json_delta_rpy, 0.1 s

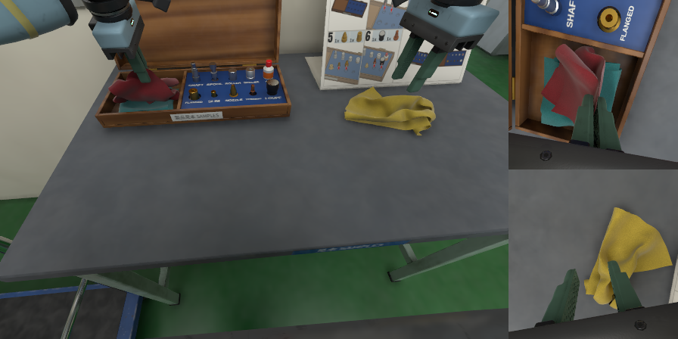R 592 -322 131, 0 -1 -100, 99 17 -1, 36. L 699 206 99, 14 0 -99, -99 -1 -14, 3. Base. Head -4 53. Camera 232 -5 352, 60 -4 -80, -7 -100 0

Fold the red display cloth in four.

{"left": {"position": {"x": 2.4, "y": 1.8, "z": 18.8}, "rotation": {"roll": 0.0, "pitch": -2.1, "yaw": 0.0}, "grip": 0.00}}
